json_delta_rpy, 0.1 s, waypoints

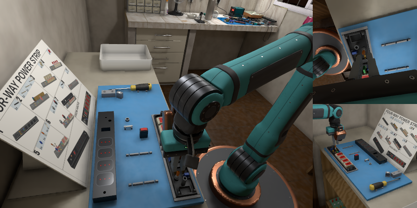R 478 199 77, -1 1 -100, 99 11 0, 14. Camera 601 490 514, -12 -78 -61, -99 9 9

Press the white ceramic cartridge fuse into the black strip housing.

{"arm": {"position": {"x": 23.9, "y": -34.5, "z": 6.9}, "rotation": {"roll": -0.4, "pitch": -0.1, "yaw": 0.0}, "grip": 0.36}}
